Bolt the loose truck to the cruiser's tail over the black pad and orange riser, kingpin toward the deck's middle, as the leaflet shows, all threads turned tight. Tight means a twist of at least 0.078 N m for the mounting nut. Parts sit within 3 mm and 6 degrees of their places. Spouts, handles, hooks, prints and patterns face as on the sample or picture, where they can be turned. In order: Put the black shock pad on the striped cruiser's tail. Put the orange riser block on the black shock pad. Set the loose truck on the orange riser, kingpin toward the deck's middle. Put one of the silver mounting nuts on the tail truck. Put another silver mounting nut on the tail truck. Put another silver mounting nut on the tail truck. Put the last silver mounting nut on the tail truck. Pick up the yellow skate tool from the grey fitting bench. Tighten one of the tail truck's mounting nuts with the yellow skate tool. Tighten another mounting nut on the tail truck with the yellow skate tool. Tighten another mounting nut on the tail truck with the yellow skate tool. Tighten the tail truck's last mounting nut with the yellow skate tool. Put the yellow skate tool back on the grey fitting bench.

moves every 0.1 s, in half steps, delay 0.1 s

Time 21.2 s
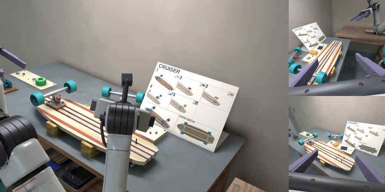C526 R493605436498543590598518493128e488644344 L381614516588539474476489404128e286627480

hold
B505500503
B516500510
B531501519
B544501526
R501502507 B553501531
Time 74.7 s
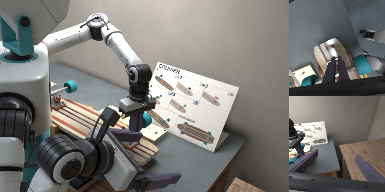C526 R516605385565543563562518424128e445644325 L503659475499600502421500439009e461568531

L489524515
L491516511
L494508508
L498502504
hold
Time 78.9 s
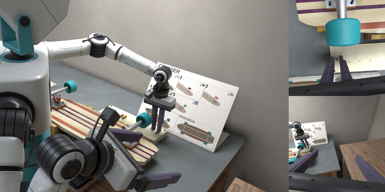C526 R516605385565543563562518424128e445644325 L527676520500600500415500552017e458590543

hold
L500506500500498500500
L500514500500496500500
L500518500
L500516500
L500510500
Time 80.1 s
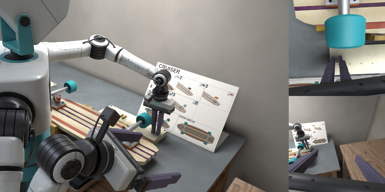C526 R516605385565543563562518424128e445644325 L527679520500600500414500551009e459592543

hold
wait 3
L500490500
L500480500e500484500
L499472499500494500500e499480501
L499466496500488500500e494476502
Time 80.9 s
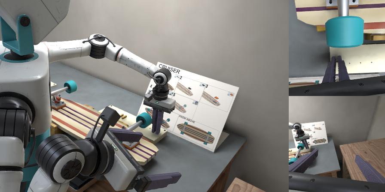C526 R516605385565543563562518424128e445644325 L527677520500600500414500551009e459591543

L498456494500480500500
L495446491500472500500
L494440490500466500500
L494438490500464500500
L495438488499464501500
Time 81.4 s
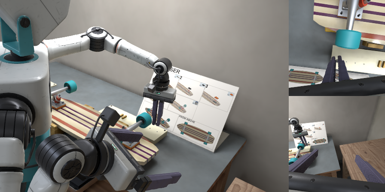C526 R516605385565543563562518424128e446644325 L526665518501600500405500531009e457583544

L495438488499464501500
L496438490501464501500
L494438490501464501500
L492442485500464500500
L488448481500464500500
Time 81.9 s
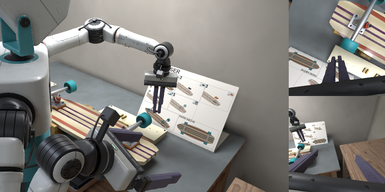C526 R516605385565543563562518424128e446644325 L525648515500600501400500497009e456574543

L487458477500464500500
L485466468500464500500
L482476462500466500500
L480486459499468501500
L481494461499472501500
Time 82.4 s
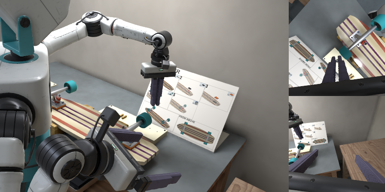C526 R516605385565543563562518424128e446644325 L521637508500600501407500464009e454567542

L484500464500476500500e502482490
L482506462501474501500
L480514459499468501500
L480524459499464501500
L482532465500464500500
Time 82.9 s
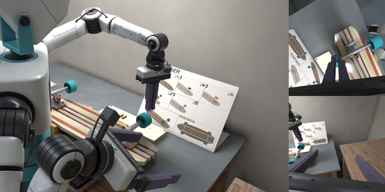C526 R516605385565543563562518424128e445644325 L516637497499600500420500440009e455564539

L486542469500464500500
L487550477500464500500
L490556480500464500500
L493558483500464500500
L494556484500466500500
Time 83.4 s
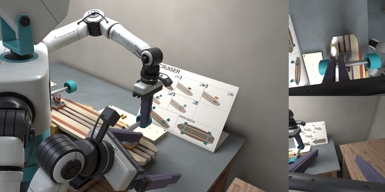C526 R516605385565543563562518424128e445644325 L512649489499600500445500417009e457566537

L492552488500470500500
L489540494500480500500
L486530499500488500500
L486522502
L487516503
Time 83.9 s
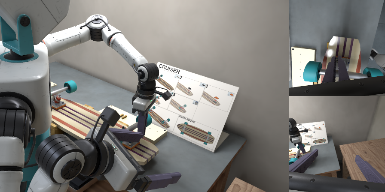C526 R516605385565543563562518424128e445644325 L509662487498600501466500406009e459570536

L491508502e497496503
Le497494500
hold
hold
L499502501
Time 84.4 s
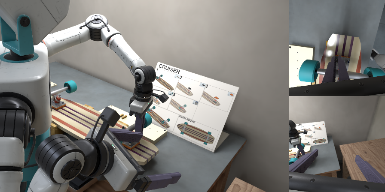C526 R516605385565543563562518424128e445644325 L508664487499600500466500406009e459570537

L499506501
L499508501500502500500
L500508500
hold
hold
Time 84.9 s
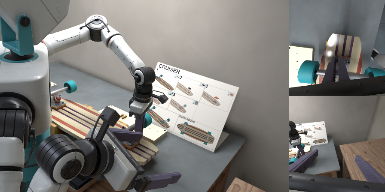C526 R516605385565543563562518424128e445644325 L508665487499600500465500406009e459571537

hold
L500498500
L500494500
L500492500
L500492500
L500494500
hold
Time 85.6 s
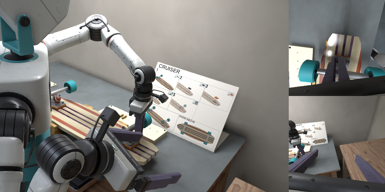C526 R516605385565543563562518424128e445644325 L507664487499600500465500406009e459570537

hold
hold
L501504501
L501510501500498500500
L500510500
L500508500
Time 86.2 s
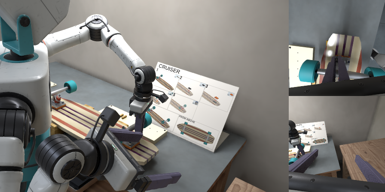C526 R516605385565543563562518424128e445644325 L508665487499600500466500406009e459571537

hold
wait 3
L500502500500500500505
hold
hold
hold
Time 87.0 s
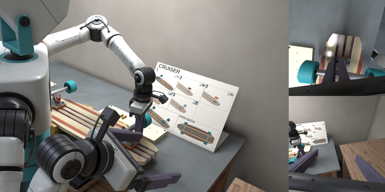C526 R516605385565543563562518424128e445644325 L508665487499600500466500406014e459571537

L501496499
L504486499
L507462496500502497503
L507436496496504493500
L501418501494506490500
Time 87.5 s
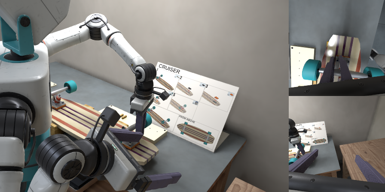C526 R516605385565543563562518424128e445644325 L509660487500600500465500406017e459569537

L497406508492508485500
L488424529491508484500e439464552
L472464559490508482500
L461502580490508482500
L457526587492508485500
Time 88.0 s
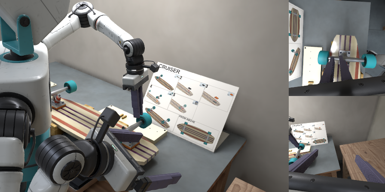C526 R516605385565543563562518424128e445644325 L505643496515598491458498409017e444561550

L457538584494508487500
L457542584494508487500
L457540584492508488500
L455540585492506488500e387554544
L458540585494506487500e386554532
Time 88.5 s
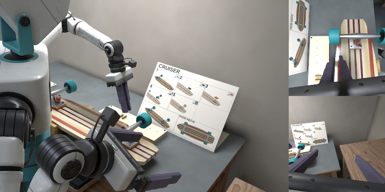C526 R516605385565543563562518424128e445644325 L493653519527595482451498413017e416574570

L457538584494506487500e388556519
L457538584494506487500
L457538584494508487500
L455540585494508487500
L457538587494506487500
